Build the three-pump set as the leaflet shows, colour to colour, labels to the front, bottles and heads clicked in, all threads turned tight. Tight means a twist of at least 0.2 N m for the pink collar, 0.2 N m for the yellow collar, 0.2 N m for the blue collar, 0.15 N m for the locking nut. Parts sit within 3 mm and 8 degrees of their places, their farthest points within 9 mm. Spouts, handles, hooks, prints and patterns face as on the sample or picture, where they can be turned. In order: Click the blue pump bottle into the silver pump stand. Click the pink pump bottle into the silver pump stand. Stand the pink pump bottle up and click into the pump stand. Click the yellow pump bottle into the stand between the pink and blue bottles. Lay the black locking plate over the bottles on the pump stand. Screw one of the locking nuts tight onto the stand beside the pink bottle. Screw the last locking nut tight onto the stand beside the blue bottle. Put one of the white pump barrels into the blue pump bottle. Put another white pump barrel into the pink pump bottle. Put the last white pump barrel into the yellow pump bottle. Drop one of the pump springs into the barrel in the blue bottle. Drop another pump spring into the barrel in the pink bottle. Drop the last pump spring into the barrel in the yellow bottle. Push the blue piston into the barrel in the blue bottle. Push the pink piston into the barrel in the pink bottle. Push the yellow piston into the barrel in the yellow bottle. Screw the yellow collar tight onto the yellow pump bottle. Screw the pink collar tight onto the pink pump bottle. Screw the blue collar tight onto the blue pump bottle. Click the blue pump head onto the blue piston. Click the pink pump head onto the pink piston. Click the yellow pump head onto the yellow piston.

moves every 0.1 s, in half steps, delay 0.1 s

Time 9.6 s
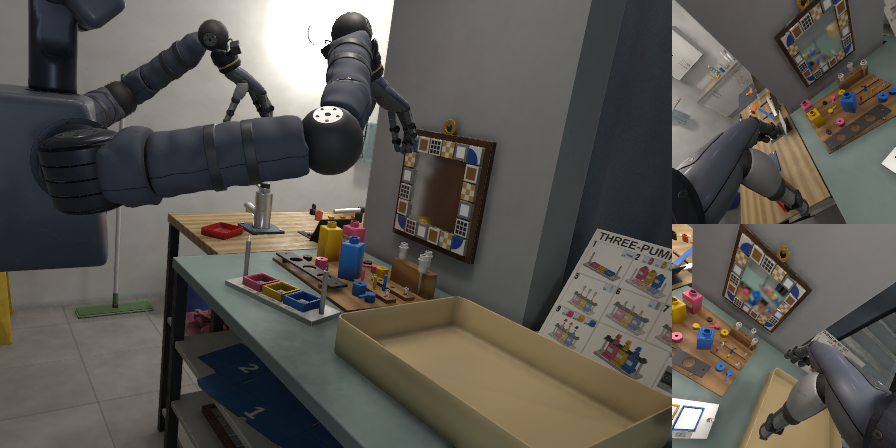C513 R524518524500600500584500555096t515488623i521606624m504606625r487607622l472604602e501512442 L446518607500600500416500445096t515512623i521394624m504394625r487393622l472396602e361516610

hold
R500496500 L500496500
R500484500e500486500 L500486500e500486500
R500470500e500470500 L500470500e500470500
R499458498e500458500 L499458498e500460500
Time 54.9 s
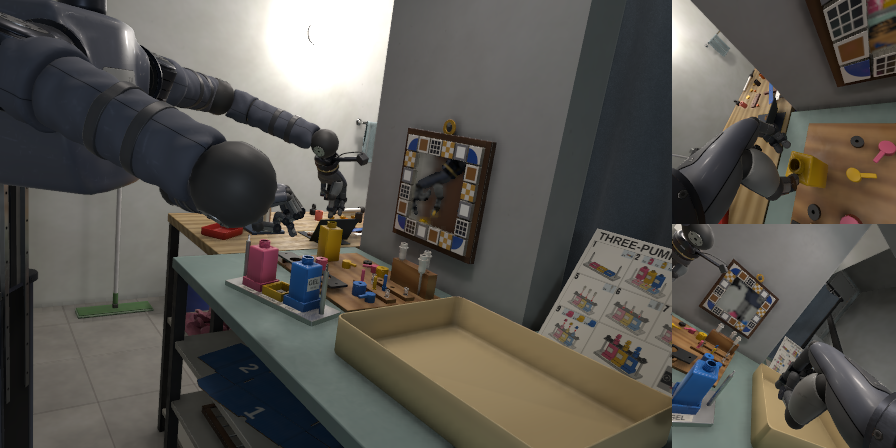C513 R488560494558576528568435534000t521544580i517547624m506544575r490540566l478539560e476524399 L509575626500600500468500405039t515481624i524426626m506426625r490460566l479461560e423506615

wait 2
L502500499
L504500498 B500500502
R499500503 L504500495 B500500504
R498500505 L504498495500502500500 B500500506
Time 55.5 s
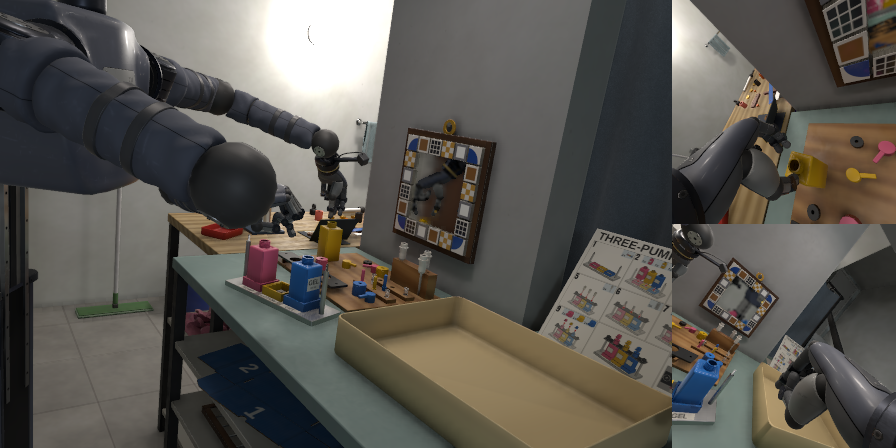C513 R488560494557577529569436534000t521544580i517547624m506544575r490540566l478539560e476525399 L509575626500600500468500405039t515481624i524426626m506426625r490460566l479461560e423506615

R497500508500498500500 L508498494 B500500508
R499500507 L511500490500502500500 B500500511
R499498507500498500500 L516500487500504500500 B500500513
R499498507500498500500 L520500483500504500500 B500500514
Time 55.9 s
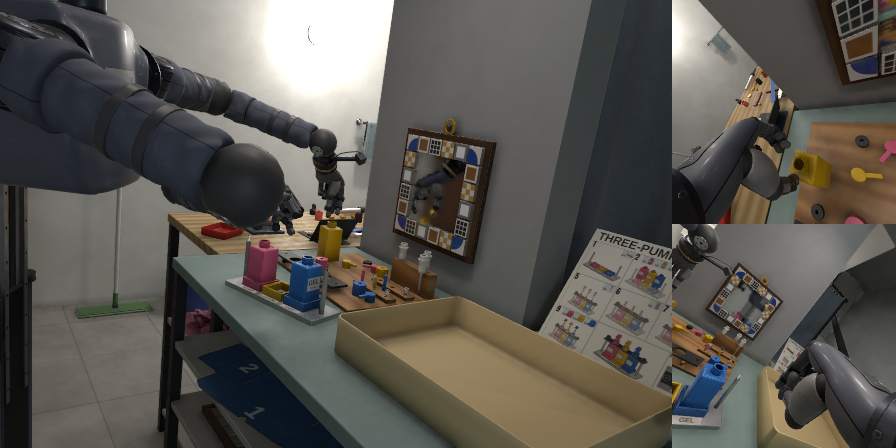C513 R487560498556577531568436536000t521544580i517547624m506544575r490540566l478539560e478525402 L507575628500600500469500405039t515481624i524426626m506426625r490460566l479461560e421506616

R498500505 L526500480500504500500 B500500515
R498500505500498500500 L528500476500506500500 B500500517
R498500505 L531498473500506500500 B500500519
R498500505500498500500 L534498471500506500500 B500500520
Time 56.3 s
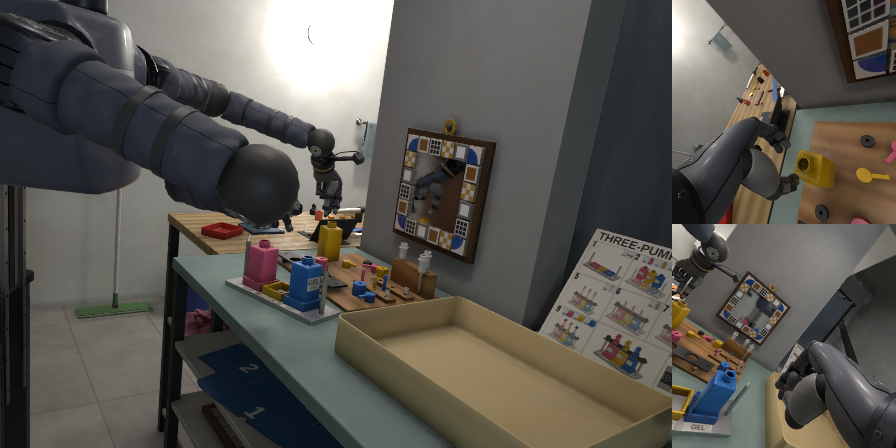C513 R486560505554577534565436541000t521544580i517547624m506544575r490540566l478539560e482525408 L505575629500600500470500405039t515481624i524426626m506426625r490460566l479461560e419508616

L536500470500508500500 B500500521
R499500503 L540500468500508500500 B500500522
L542500464500508500500 B500500523
R499498503500498500500 L544500463500508500500 B500500523
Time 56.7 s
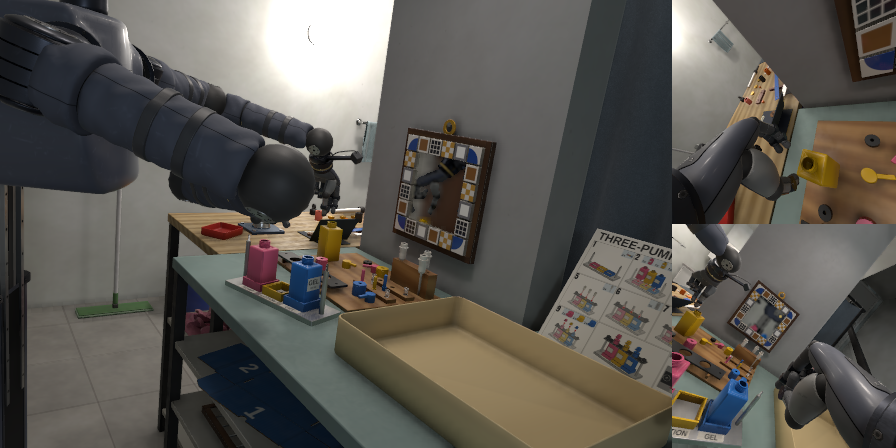C513 R484560512552577538562436545000t521544580i517547624m506544575r490540566l478539560e486525414 L504575630500600500471500404039t515481624i524426626m506426625r490460566l479461560e418510616

L546500462500510500500 B500500524
R498500501 L548500459502510499500 B500500524
L548500459501508497500 B500500524
L548498459499510498500 B500500524
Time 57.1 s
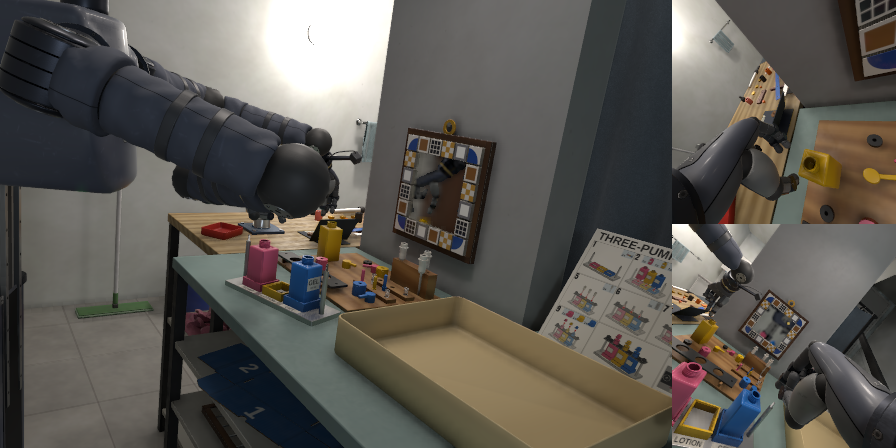C513 R481560520548577542558436550000t521544580i517547624m506544575r490540566l478539560e491525422 L504575630500600500471500404039t515481624i524426626m506426625r490460566l479461560e417512616

L549498461500510500500e544500484 B500500524
L548500459500510500500 B500500523
L548500459500508500500 B500500522
R501498497 L547500460500508500500 B500500521
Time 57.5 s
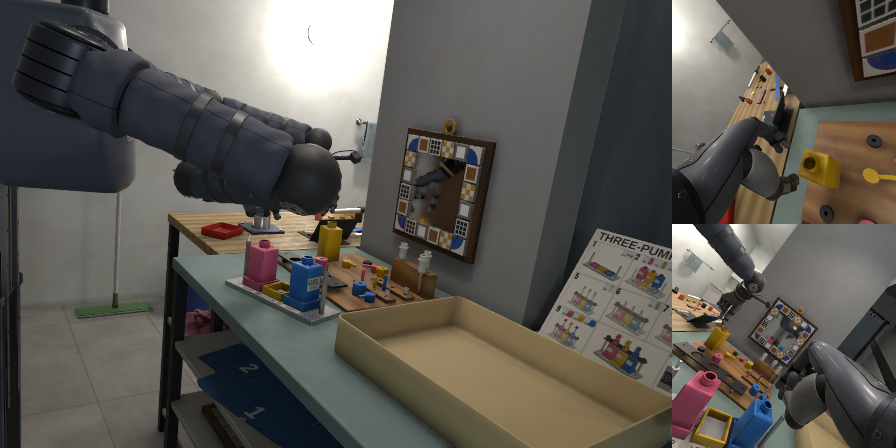C513 R478560526545577545555436554000t521544580i517547624m506544575r490540566l478539560e495525430 L503575630500600500471500404039t515481624i524426626m506426625r490460566l479461560e416513614

R503500496 L546498462500510500500 B500500520
R503500496502502499500 L544498463500510500500 B500500519
R502500495 L541500467500508500500 B500500517
L538500469500506500500 B500500516
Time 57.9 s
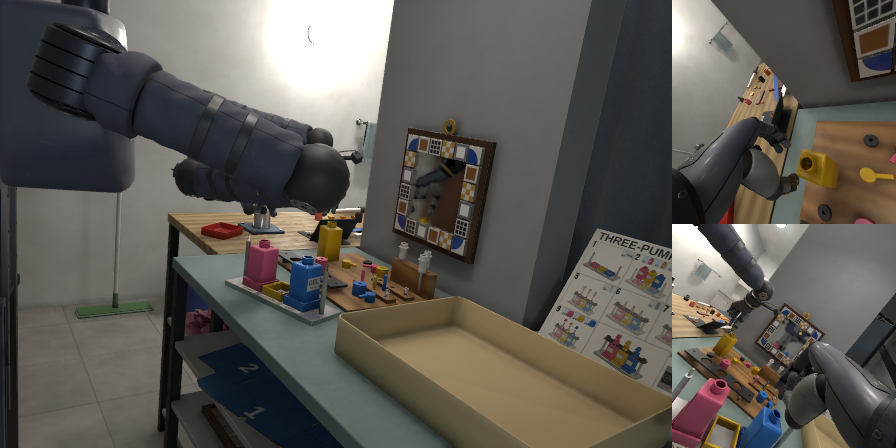C513 R475560531543576548551435557000t521544580i517547624m506544575r490540566l478539560e497525436 L504575630500600500470500405039t515481624i524426626m506426625r490460566l479461560e417514613

R503500496e502492499 L536500470500506500500 B500500514
R502500495500502500500 L533500472500506500500 B500500513
R502500495 L530500475502506499500 B500500510
R502500495 L526498480502506499500 B500500509
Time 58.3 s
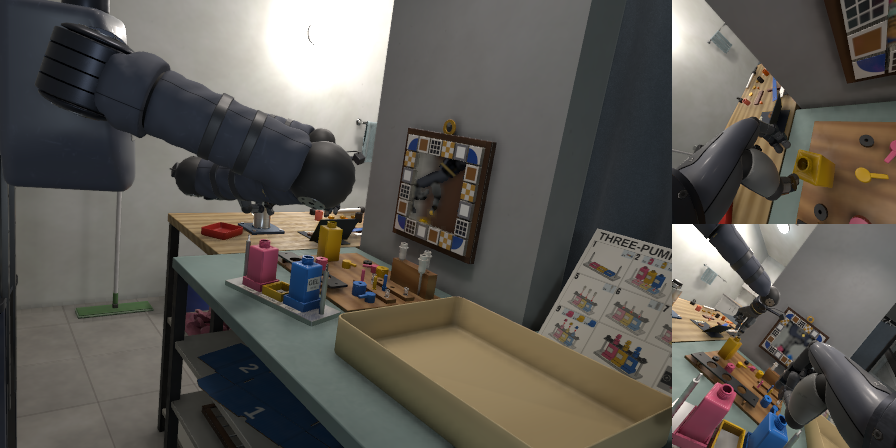C513 R474560534542576549550435558000t521544580i517547624m506544575r490540566l478539560e499525441 L506575629499600500470500405039t515481624i524426626m506426625r490460566l479461560e418515610

R503500494500502500500 L522498482500506500500 B500500506
R503500494 L518500484 B500500504
R503500494500502500500 L513500486499502498500 B500500502
R503498494 L511500490
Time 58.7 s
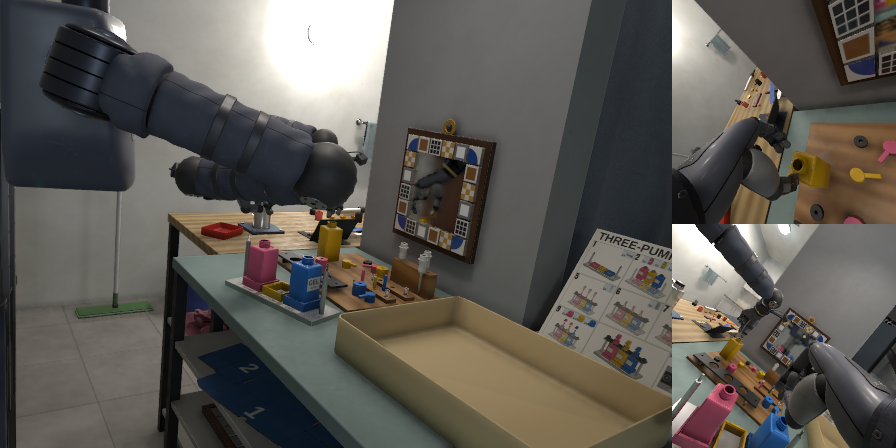C513 R473560534541576550549435558000t521544580i517547624m506544575r490540566l478539560e500525442 L508575627500600500468500405039t515481624i524426626m506426625r490460566l479461560e419516609

R503500496500502500500 L508500494500502500500
R503500496 L506500495
hold
hold
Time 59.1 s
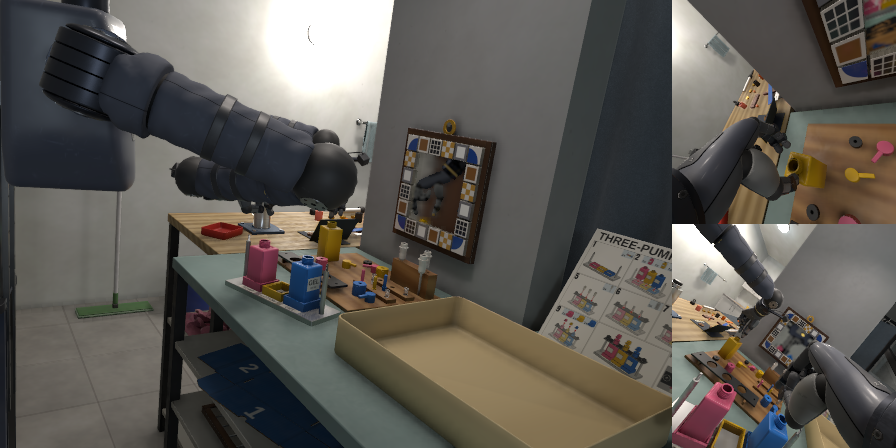C513 R474560534542576549550436558000t521544580i517547624m506544575r490540566l478539560e500525442 L509575626500600500467500405039t515481624i524426626m506426625r490460566l479461560e421516608

hold
R502516504 L496488493
R505534506 L491478482
R507556510e490526503 L479480459500498500500
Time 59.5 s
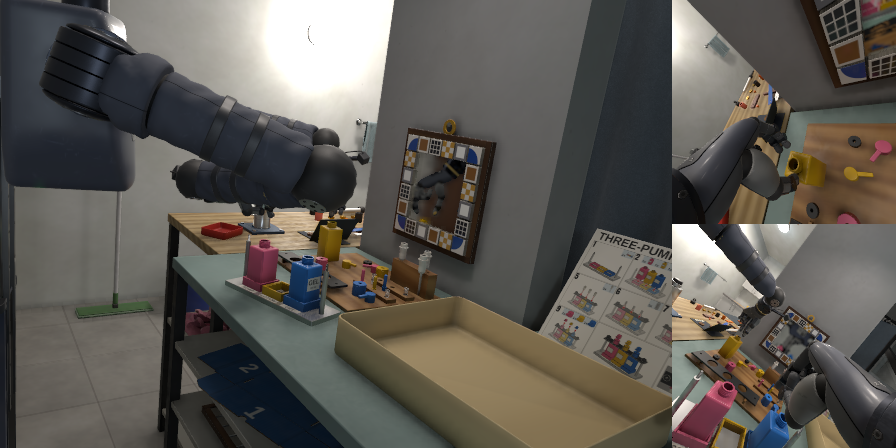C513 R474562534542576549550435558000t521544580i517547624m506544575r490540566l478539560e500526441 L509573624500600500467500406039t515481624i524426626m506426625r490460566l479461560e420516608

R509572513502500499500e488532506 L465490433500496500500
R511584517e484538508 L455496415500492500500
R511588517502500499500e480542508 L449498407500490500500
R513590516501500497500e478542509 L447498403499490503500
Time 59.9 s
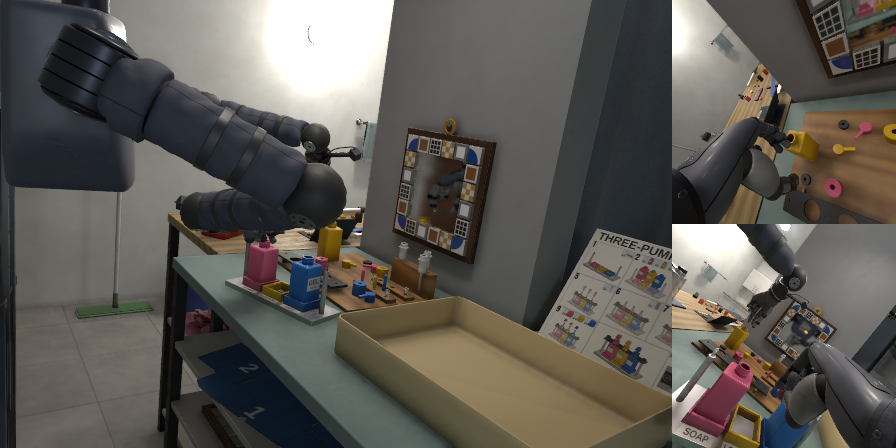C513 R476578537542576550549435557000t521544580i517547624m506544575r490540566l478539560e497533442 L501571610501600500471501404039t515481624i524426626m506426625r490460566l479461560e417515610

R512588514501500497500e477540512 L449498403499492503500
R508574511502500499500e480534513 L450500400498492501500
R506558508e482528509 L448500401498490501500
R505540506e488520506 L449498403499490503500e527506483
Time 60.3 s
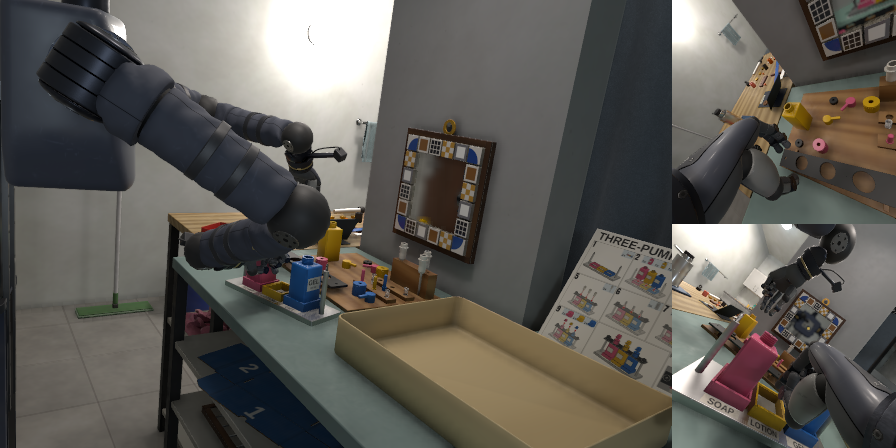C513 R479596540543575550549433557000t521544580i517547624m506544575r490540566l478539560e493541445 L490571588501600500478500403039t515481624i524426626m506426625r490460566l479461560e417517610

R504526503e491512505 L451498402501490502500e540484481
R503512501 L450498400500490500500e549470477
L448500401498490501500e555462471
L452502408499492503500e558462465
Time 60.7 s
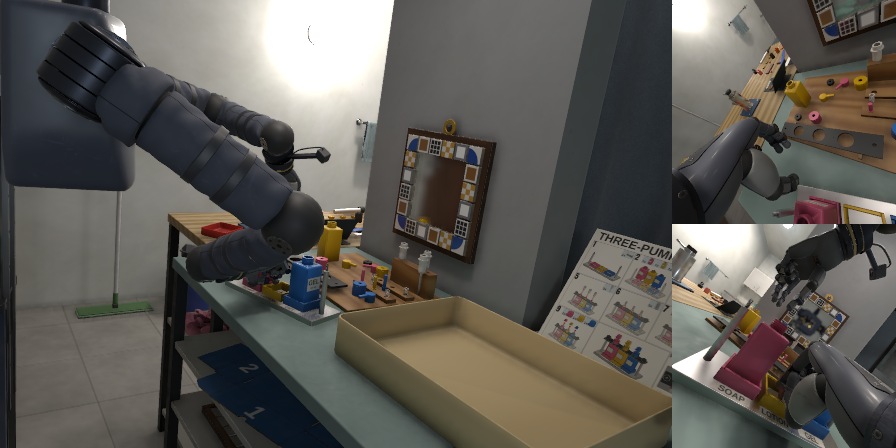C513 R479601541543575551549433557000t521544580i517547624m506544575r490540566l478539560e491544446 L479570567501600500485500401039t515481624i524426626m506426625r490460566l479461560e424515606

L458504420499494503500e557462461
R500500500 L471514445e542468469
L485522472e526482477
L494516489e514484488
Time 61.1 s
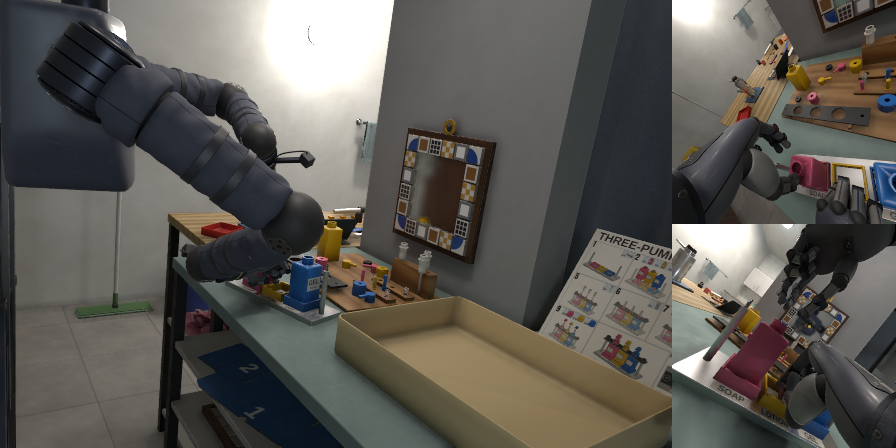C513 R480601541543575550549433557000t521544580i517547624m506544575r490540566l478539560e491544446 L471572553500600500488500401039t515481624i524426626m506426625r490460566l479461560e435508598

L499506498e508482494
L500500500500500500500
L500500500
hold
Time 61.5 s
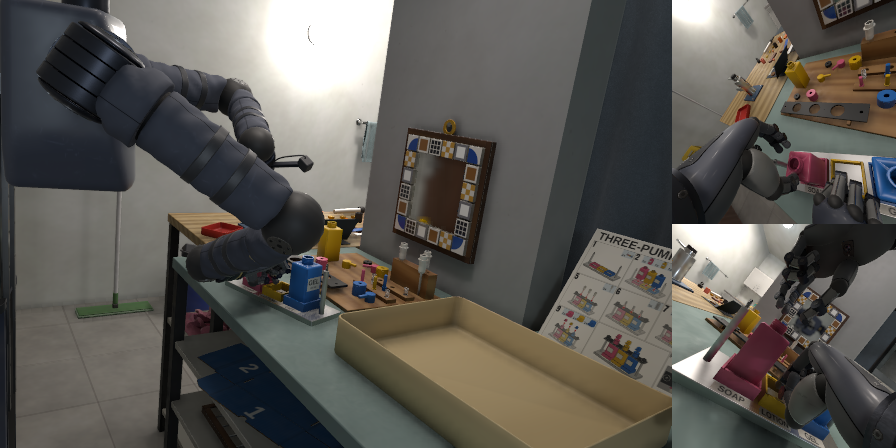C513 R479601541543575550549434557000t521544580i517547624m506544575r490540566l478539560e491544446 L471574552500600500489500401039t515481624i524426626m506426625r490460566l479461560e437505597

hold
R500514500 L498518501e504496495
R500526500e486522494 L499534503e508494494
R500528500e483530489 L499536503e508500494
R499526498e484526490 L498528501
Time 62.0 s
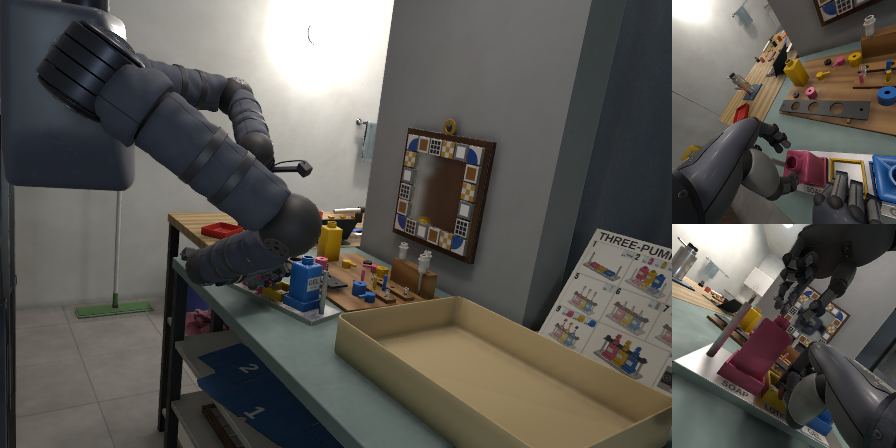C513 R479603541543575550549433557000t521544580i517547624m506544575r490540566l478539560e489546445 L471578553500600500489500401039t515481624i524426626m506426625r490460566l479461560e438504596

R500520500502500499500
R500516500 L500504500
R498512501
Ri500501500
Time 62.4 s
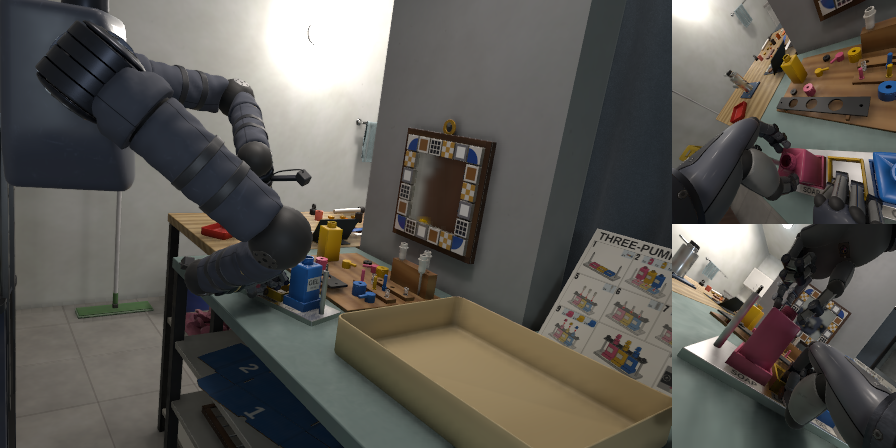C513 R479607541544574551548433556000t521544580i517547624m506544575r490540566l478539560e487550444 L470581553500600500489500401039t515481624i524426626m506426625r490460566l479461560e439505596

hold
Ri500501500
Ri500501500
hold
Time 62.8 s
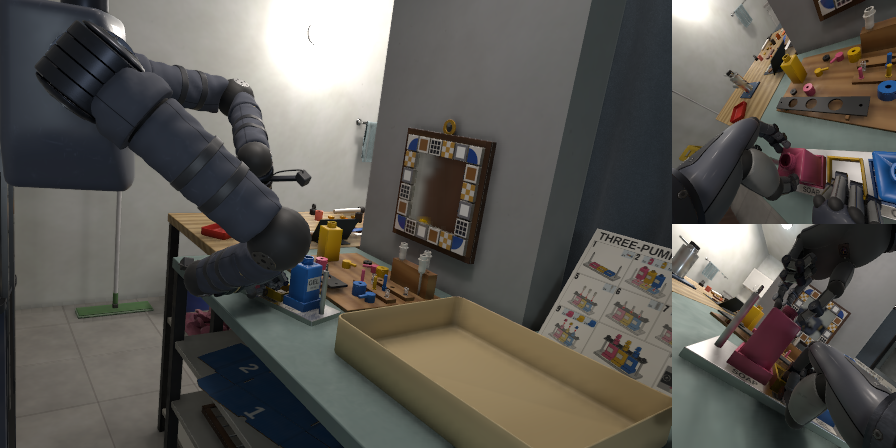C513 R479607541544574551548432556000t521544580i517548624m506544575r490540566l478539560e487550444 L470581553500600500489500401039t515481624i524426626m506426625r490460566l479461560e439505595

hold
L502500504
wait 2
Ri500502501
hold
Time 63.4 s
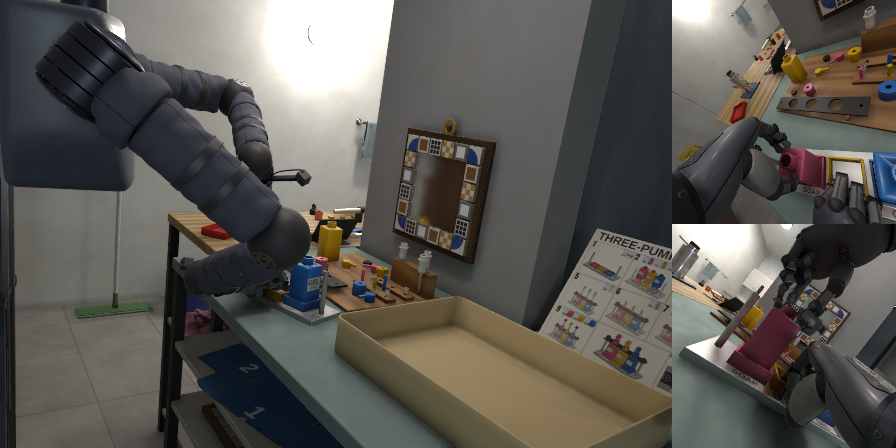C513 R479607541544574551548432556000t521544580i517548624m506544575r490540566l478539560e487550444 L470581553500600500489500401039t515481624i524426626m506426625r490460566l479461560e439505596

Ri499502501 Lt500492500i500509500m500508500
Lt500488500i500513500m500512500
Lt500489500i500513500m500512500
Lt500490500i500507500m500510500
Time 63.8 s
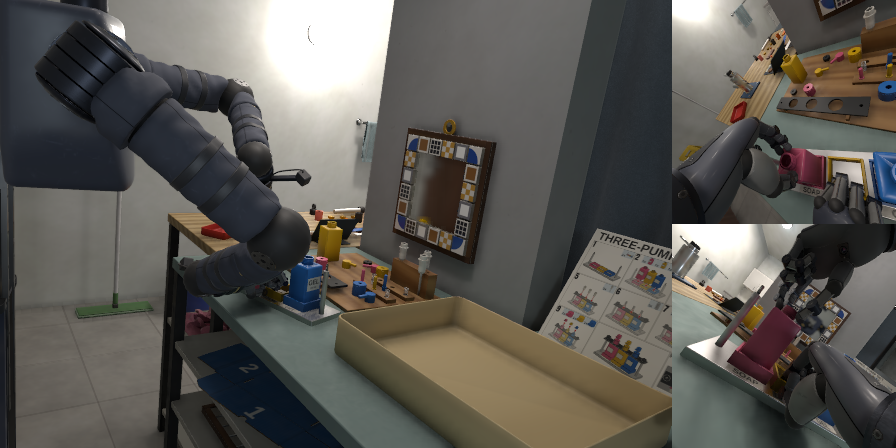C513 R479607541544574551548433556000t521544580i517550625m506544575r490540566l478539560e487550444 L470581553500600500489500401025t515474624i524434626m506433625r490460566l479461560e439505596

Ri500499500 Lt500500499i500502499m500500499
Lt501487496i498508497m499505497r500500499l500500499
Lt503473489i497514494m499512493r500500497l501500497
Ri500499499 Lt504465484i497518492m499516492
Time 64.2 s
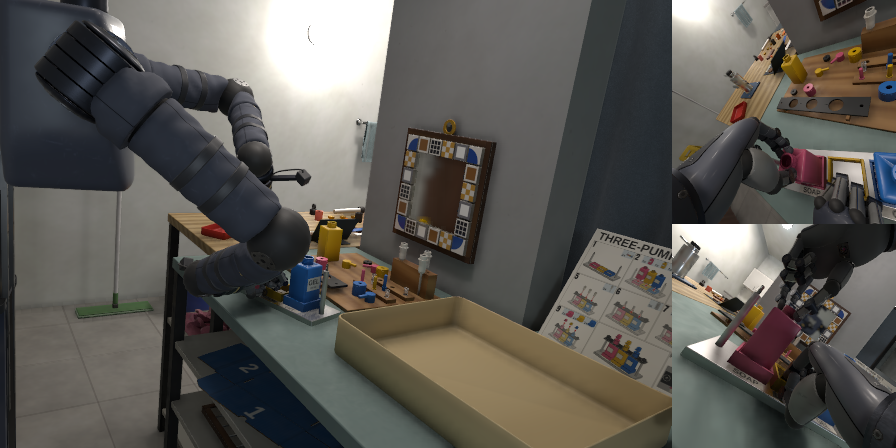C513 R479607541544574551548432556000t521544580i517549625m506544575r490540566l478539560e487550444 L470581553500600500489500401018t515471624i524438626m506437625r490460566l479461559e438505596

Lt505467485i497518493r500500497l501499497
L501500502t505466485i496519493m499516493r500500497l501500497
Ri500501500 Lt505467485l500500498
Lr500500497l500500498
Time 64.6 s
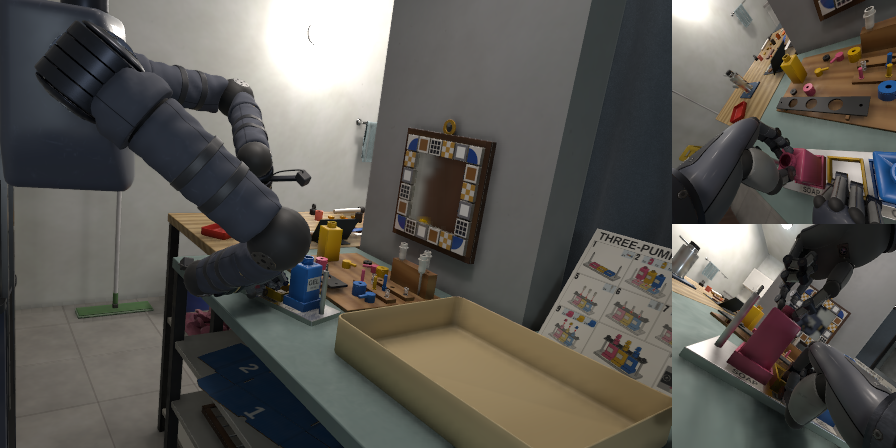C513 R479607541544574551548432556000t521544580i517548624m506544575r490540566l478539560e487550444 L470581553500600500488500401015t515469624i525439625m506438624r490460562l479460556e439505596

L501498502
L499496503r500499497l500499498
Ri500502501 L499492503
L501488502
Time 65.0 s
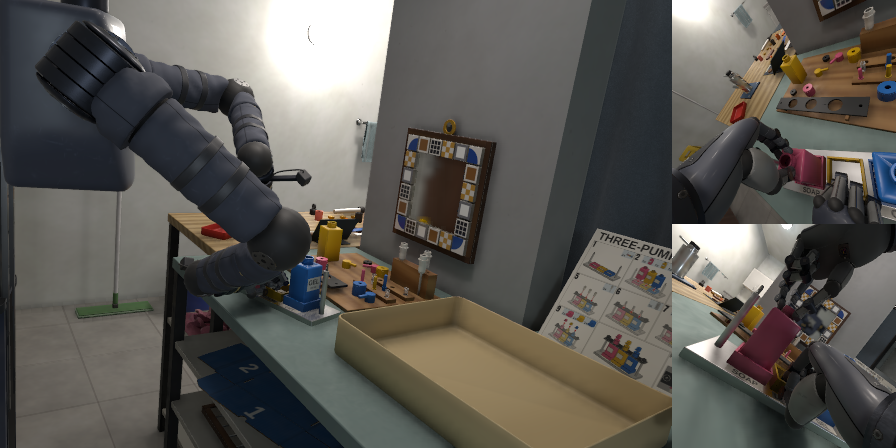C513 R479607541544574551548432556000t521544580i517548624m506544575r490540566l478539560e487550444 L471581553500600500488500401015t514469624i523439626m504438625r490460559l479460553e439505596

Ri500501500 L501486502m501516492r500499498l500499499
L499482503
L501480502
R500510500i499502500 L500486500r499498499l500499499
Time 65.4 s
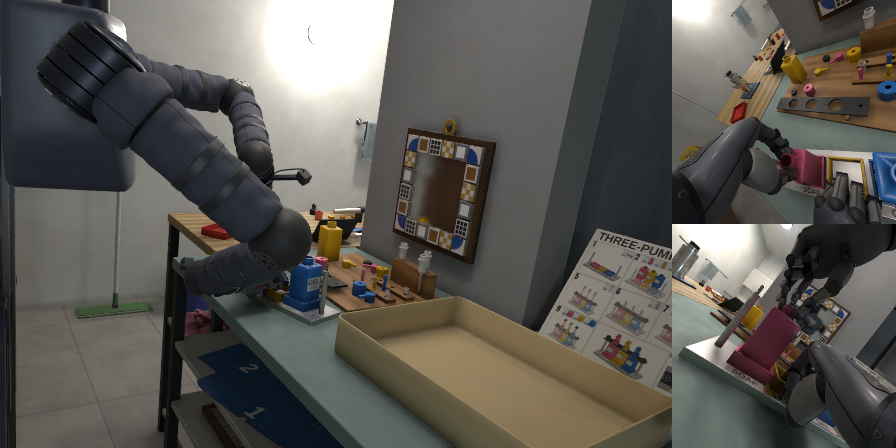C513 R479607541544574551548432556000t521544580i517548625m506544575r490540566l478539560e487550444 L471581553500600500488500401016t514469624i523439626m505438625r490458557l478459552e438505596

hold
Ri499502500
Ri499502500 L501502502
hold
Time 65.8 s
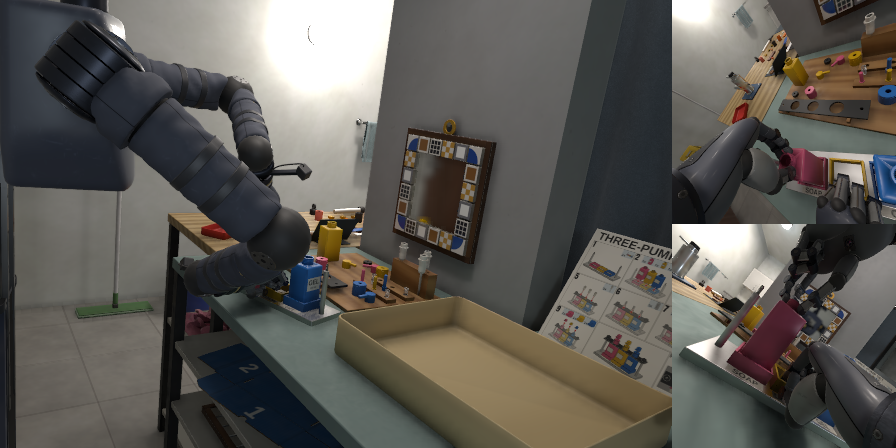C513 R479607541544574551548432556000t521544580i517548624m506544575r490540566l478539560e487550444 L471578553500600500489500401015t515469624i523439626m506438625r490457556l478458551e438504596

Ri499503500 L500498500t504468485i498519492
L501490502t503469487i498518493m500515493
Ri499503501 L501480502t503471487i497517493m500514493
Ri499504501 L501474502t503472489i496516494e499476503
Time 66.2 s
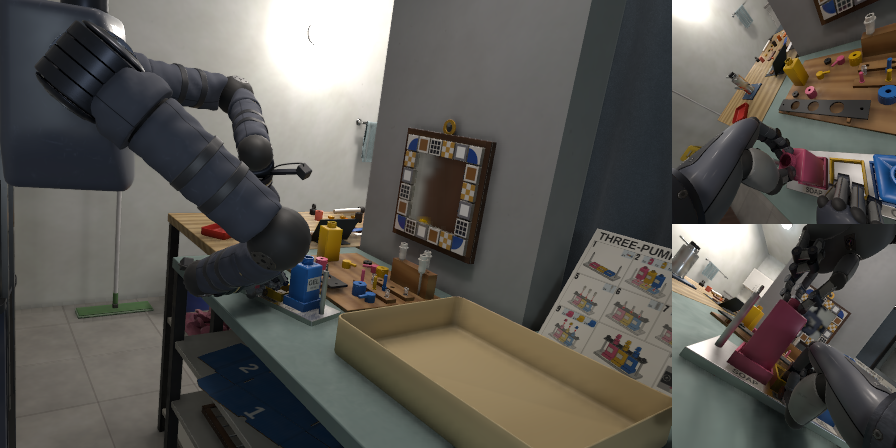C513 R479607541544574551548432556000t521544580i517548625m506544575r490540566l478539560e487550444 L470577553500600500489500401015t515469624i525440626m506438625r489457556l478458551e438503596

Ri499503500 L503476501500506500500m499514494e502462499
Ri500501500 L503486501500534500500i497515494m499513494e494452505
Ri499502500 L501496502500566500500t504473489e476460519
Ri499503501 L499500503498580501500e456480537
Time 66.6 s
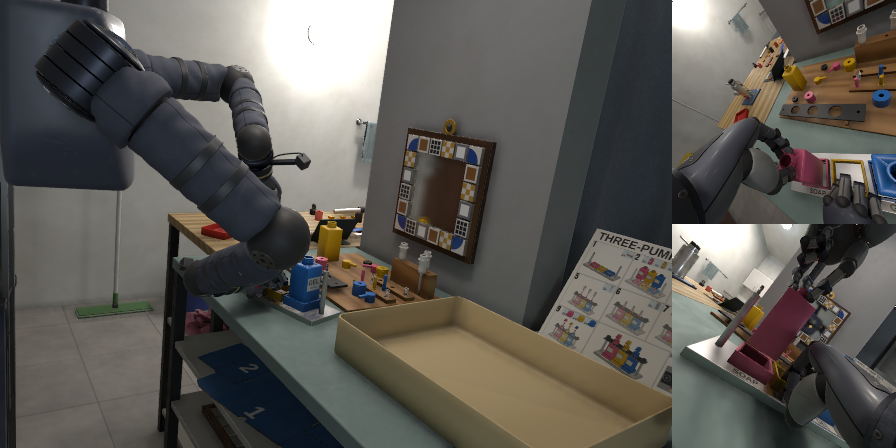C513 R479607541544574551548432556000t521544580i517549625m506544575r490540566l478539560e487550444 L471573553500600500484500401016t515470624i524439626m506438625r489457556l478458551e438496597

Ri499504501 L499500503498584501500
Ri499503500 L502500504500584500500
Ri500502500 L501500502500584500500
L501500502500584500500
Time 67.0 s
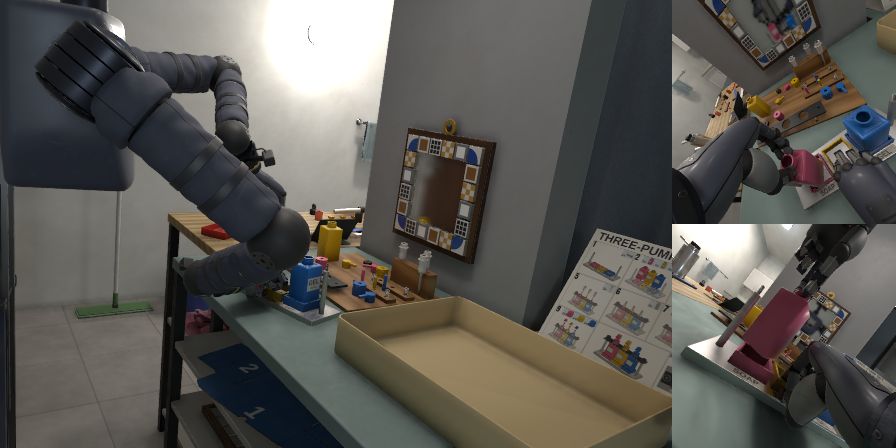C513 R479607541544574551548433556000t521544580i517550625m506544575r490540566l478539560e487550444 L470573553500600500425500433015t515469624i523440626m506438625r489457556l478458551e427492605

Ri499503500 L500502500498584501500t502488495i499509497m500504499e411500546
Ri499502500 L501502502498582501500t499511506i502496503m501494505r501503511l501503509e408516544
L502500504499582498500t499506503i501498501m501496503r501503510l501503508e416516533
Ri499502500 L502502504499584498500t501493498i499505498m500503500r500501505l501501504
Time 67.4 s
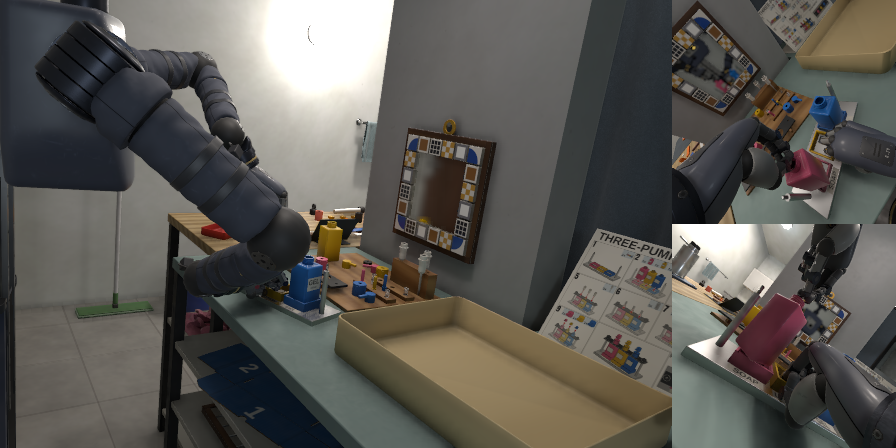C513 R479607541544574551548432556000t521544580i517550625m506544575r490540566l478539560e487550444 L470573553499600500401499490000t516456620i523446624m506448622r490458558l478459553e409492615

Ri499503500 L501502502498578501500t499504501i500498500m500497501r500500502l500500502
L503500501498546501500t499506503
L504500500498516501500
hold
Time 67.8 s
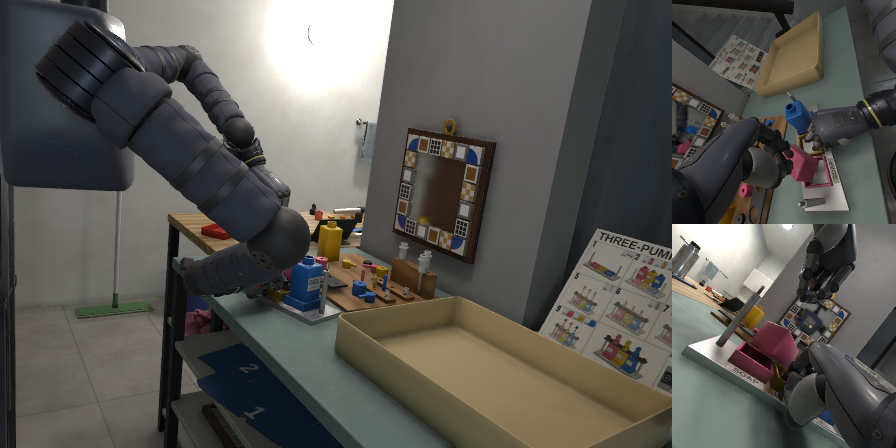C513 R479607541544574551548432556000t521544580i517550625m506544575r490540566l478539560e487550444 L470573553500600500408500540002t515461623i523444625m506444624r490460565l478461559e401488617

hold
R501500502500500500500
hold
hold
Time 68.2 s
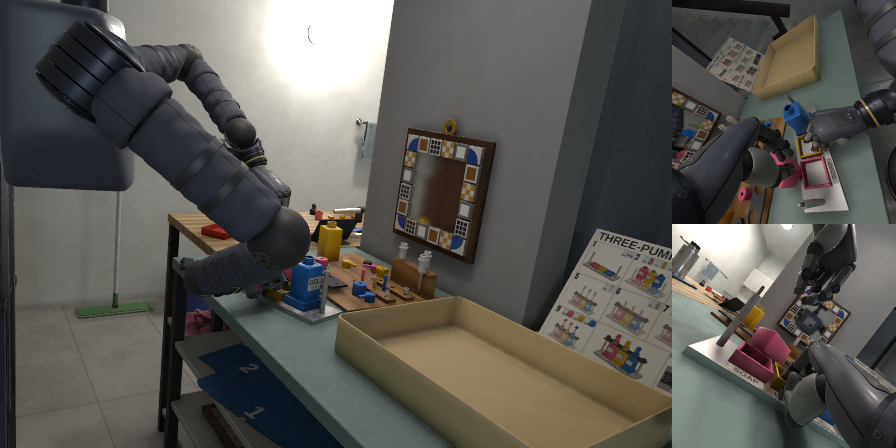C513 R479607541544574551548432556000t521544580i517550625m506544575r490540566l478539560e487550444 L470573553499600500409500541006t515464625i523443625m506442625r490460566l478461559e401487617

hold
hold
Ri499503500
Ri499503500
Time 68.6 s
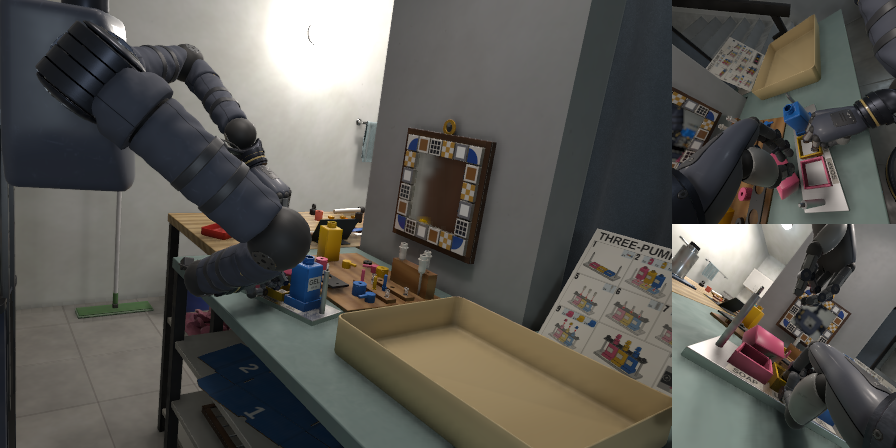C513 R479607541544574552548432556000t521544580i517550625m506544575r490540566l478539560e487550444 L470573553499600500409499541006t515464625i523443625m506442625r490460566l478461559e401487617

Ri499504500 L504500495t500507500i500493501m500494501
L518498486500498500500t500515500i500485501m500485501e515516499
L535496473500492500500t500515500i500485500m500485500e538522491
L552496457500484500500
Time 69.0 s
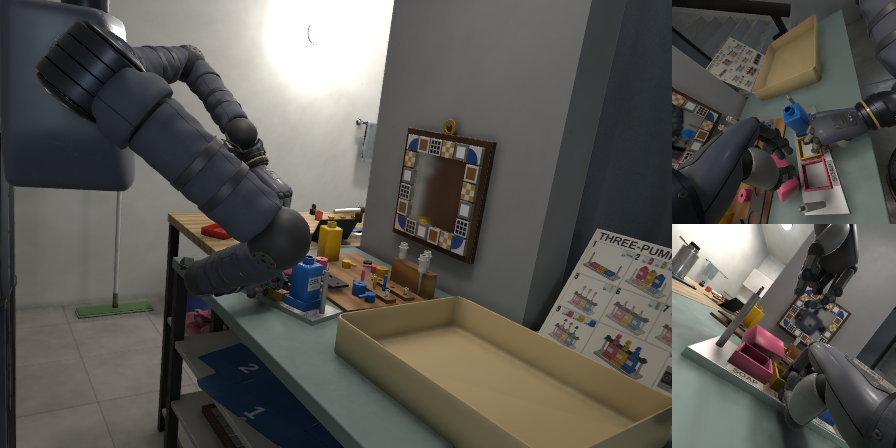C513 R479607541544574552548432556000t521544580i517550625m506544575r490540566l478539560e487550444 L471573552499600500409499541014t515467625i523439626m506438625r490460566l478461559e403489616

L565494448502476499500
L572492440501472497500
L572492440499472498500
L566498445500476500500e584510445
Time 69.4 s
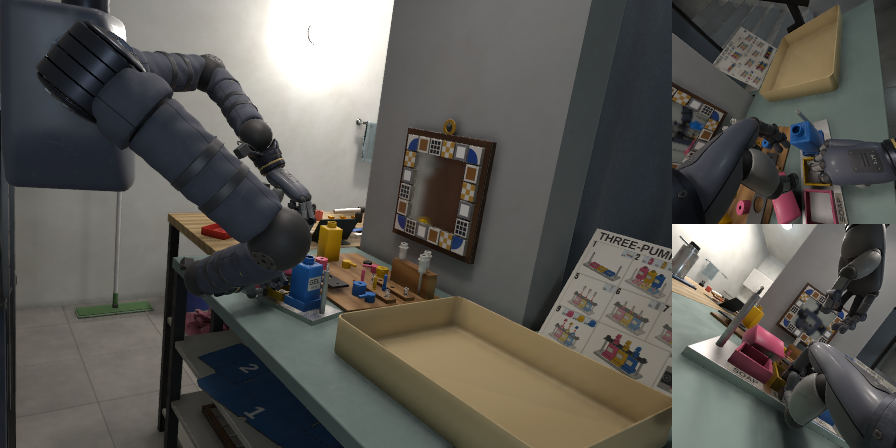C513 R479607541544574551548432556000t521544580i517550625m506544575r490540566l478539560e487550444 L485571541500600500403500526039t515480625i523426625m506426625r490460566l478461559e420493610

L552504457500482500500e565506452
L530514475499490498500
L513516491
L502512499
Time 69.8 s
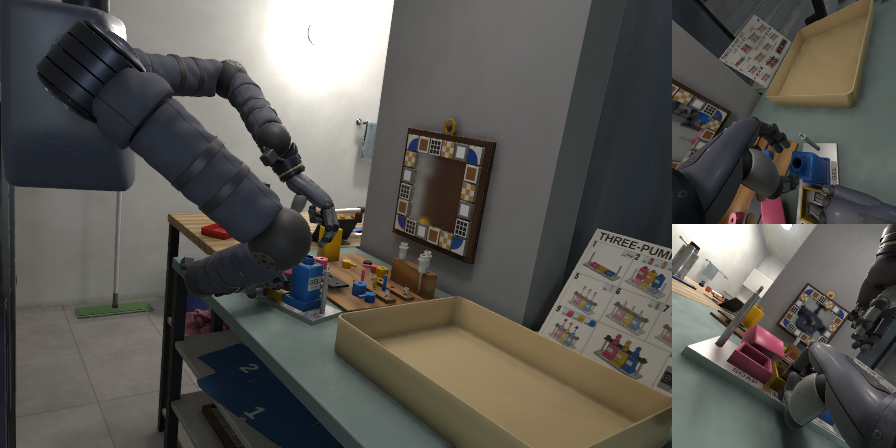C513 R479607541544574552548432556000t521544580i517550625m506544575r490540566l478539560e487550444 L496572531500600500401500512039t515480625i523426625m506426625r490460566l478461559e433495600

R500502500
L500502500
hold
hold
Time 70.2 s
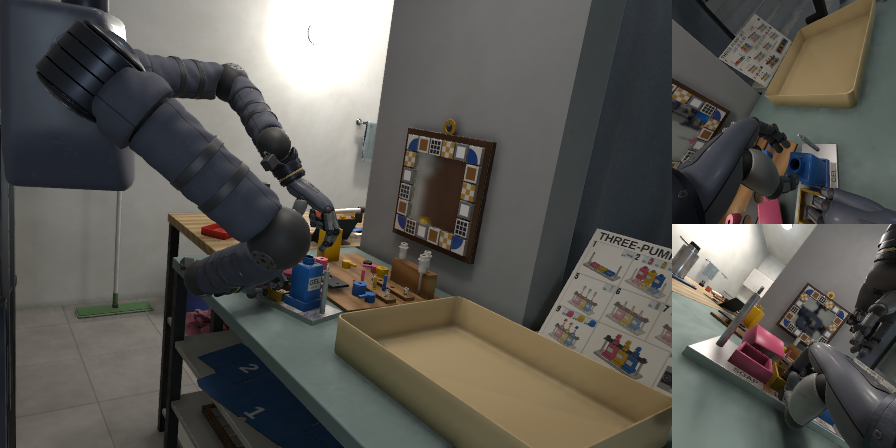C513 R479607541544574551548432556000t521544580i517551625m506544575r490540566l478539560e487550444 L497574531500600500401500512039t515480625i523426625m506426625r490460566l478461559e434496600

hold
L499510503
L499522503
L501528502
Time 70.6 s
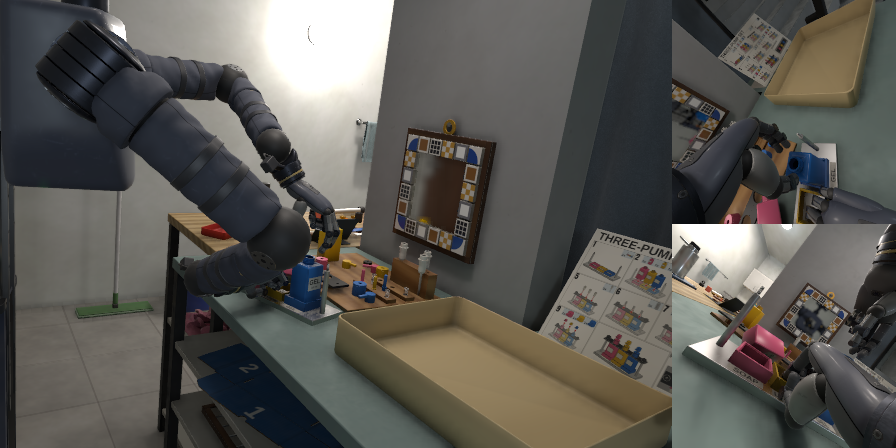C513 R479607541544574552548432556000t521544580i517551625m506544575r490540566l478539560e487550444 L497575531500600500401500512039t515480625i523426625m506426625r490460566l478461559e434497600

L500526500
L500522500
L500518500
L500510500
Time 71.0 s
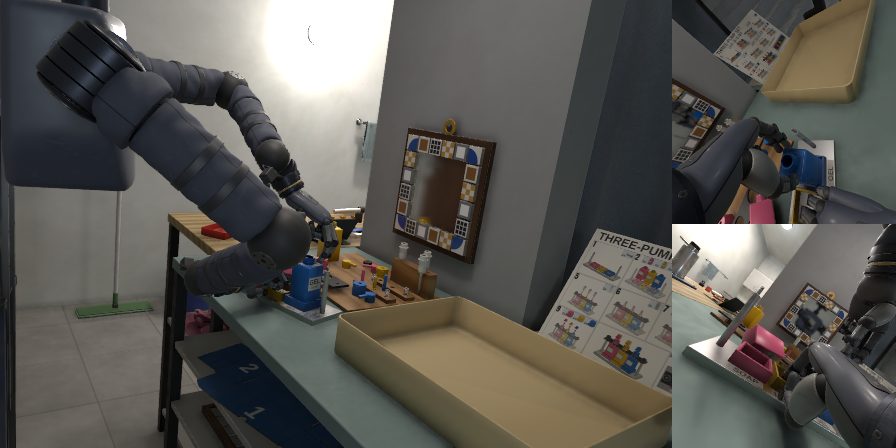C513 R479607541544574551548432556000t521544580i517551625m506544575r490540566l478539560e487550444 L497580531500600500401500512039t515480625i523426625m506426625r490460566l478461559e434501600

L500504500
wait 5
Ri500502500 L502500499
hold
hold
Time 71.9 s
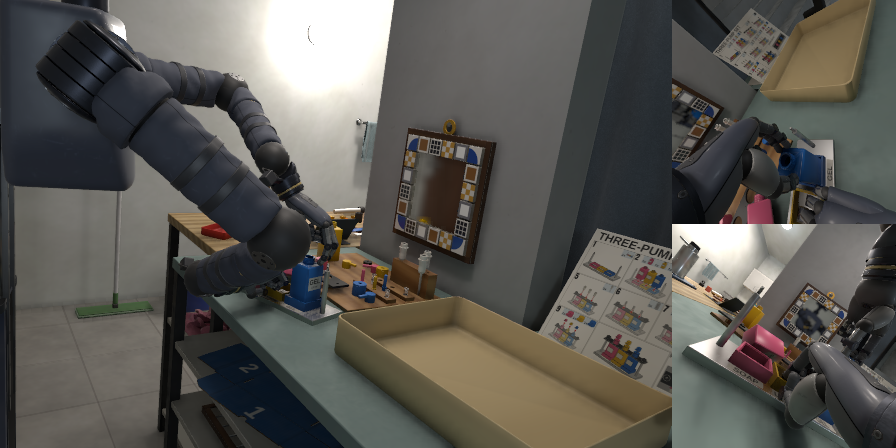C513 R479607541544574551548432556000t521544580i517551625m506544575r490540566l478539560e487550444 L497581531500600500401500512039t515480625i523426625m506426625r490460566l478461559e435502600

hold
Lt500490500i500508500m500508500
Ri499502500 Lt500486500i500512500m500512500
Lt500486500i500512500m500512500
L500500500t501494499i500505500m500505500
Lt501497499i500501500m500501500
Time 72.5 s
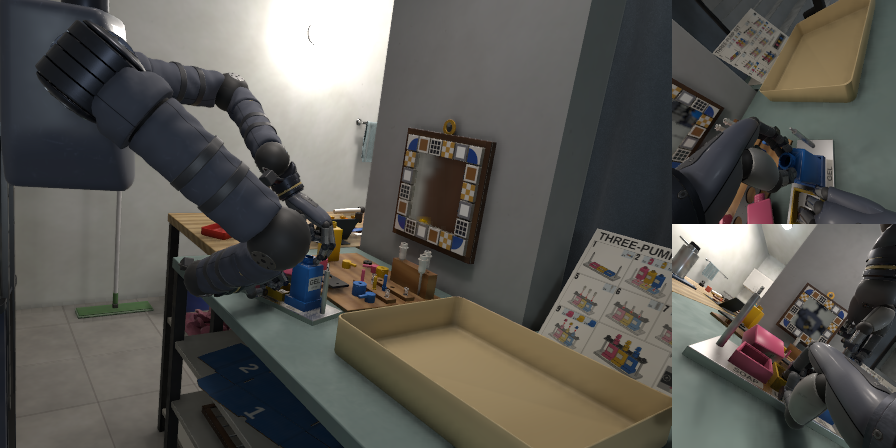C513 R479607541544574551548432556000t521544580i517551625m506544575r490540566l478539560e487550444 L497581531500600500401500512019t514471625i524437626m506435626r490460566l478461559e435502600

Lt502484495i499506498m500507497r500500499l501500499
Ri500501500 Lt503471489i498512495m499513494r500500497l501500497
Lt505463483i497517493m499517491
Lt505465484m499517492r500500497l501500497
Lr500500497l500500498
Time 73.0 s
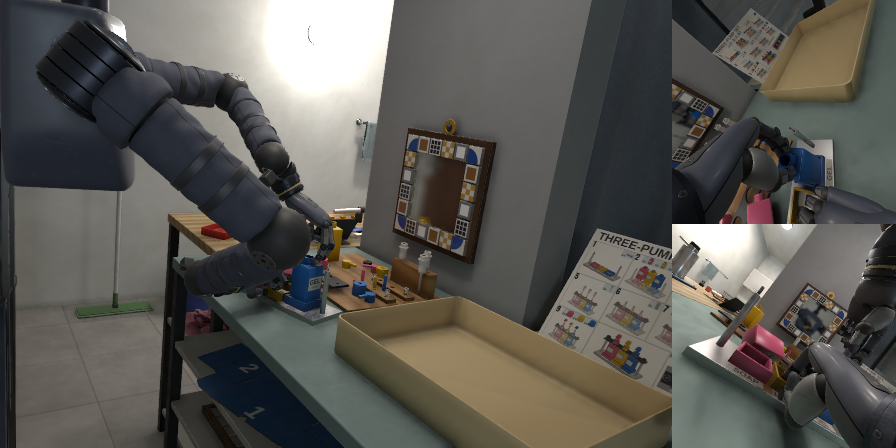C513 R479607541544574551548432556000t521544580i517551625m506544575r490540566l478539560e487550444 L497582531500600500401500512016t514468624i523438625m506436625r490460563l479461557e435502600

Ll500500498
Lr500500497l500500498
L500498500
L500494500r500499497l500499498
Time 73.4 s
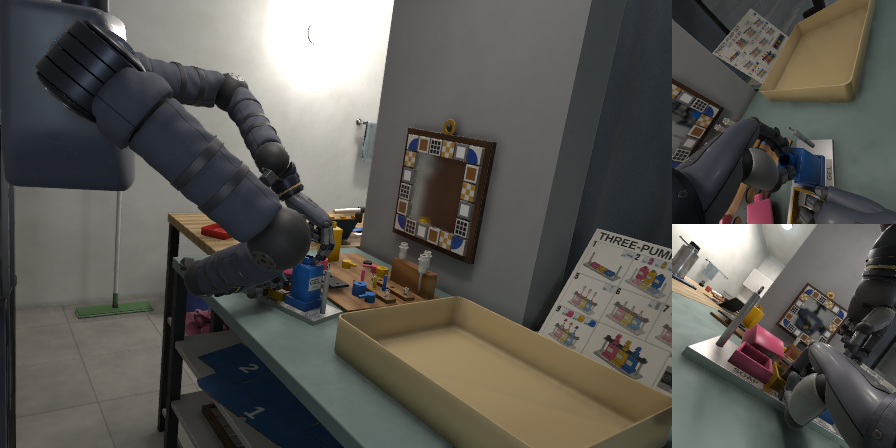C513 R479607541544574551548432556000t521544580i517550625m506544575r490540566l478539560e487550444 L497582531500600500401500512016t514468624i523438625m506436625r491460559l479461554e435502600

L500490500
Ri499502500 L502486499e504484498
L502484499r499499499l500499499
L500480500
